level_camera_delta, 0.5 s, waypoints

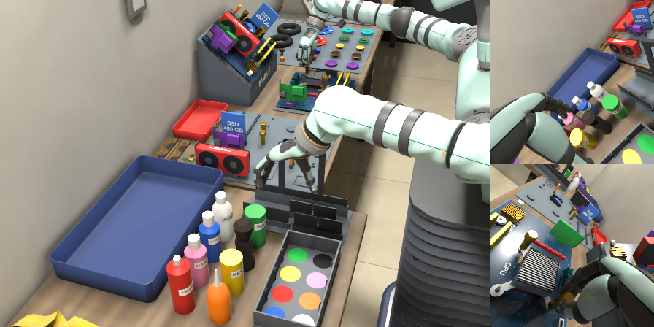R 182 773 1649, 0 100 0, -69 0 -72, 10, tips 13 27 104, 20 48 105, 6 51 106. L 56 607 771, 6 100 -2, 94 -6 -33, 81, tips 13 10 103, 18 -89 104, 3 -90 105. Base. Camera 841, -2 58 81, 100 4 0

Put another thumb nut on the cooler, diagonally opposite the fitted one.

R500503500500500500490t501516495i498493498m499491496 L500500500 B500500500
